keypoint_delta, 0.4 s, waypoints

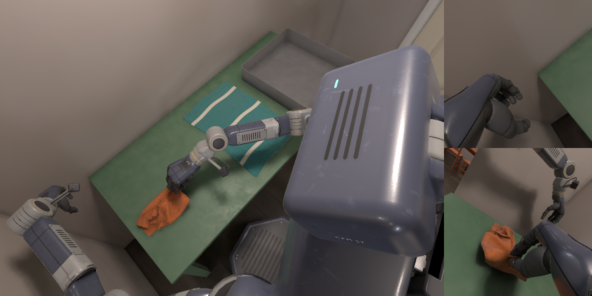R -225 822 292, -37 90 -23, -74 -43 -52, 1, tips 16 36 125, 21 53 126, 8 53 128, -13 47 122, -27 49 109. L -567 764 232, 0 100 0, 65 0 -76, 39, tips 15 -20 125, 21 -74 125, 4 -73 125, -13 -74 121, -28 -76 109. Base. Camera 1707, -7 87 48, 100 8 0

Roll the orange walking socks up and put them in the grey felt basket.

R488491490505502503511507507t504540479i499477489m497485492r500500500l500500500 L500500500497500503503500496t500499500i500500500m500500500l500500500 B500500500
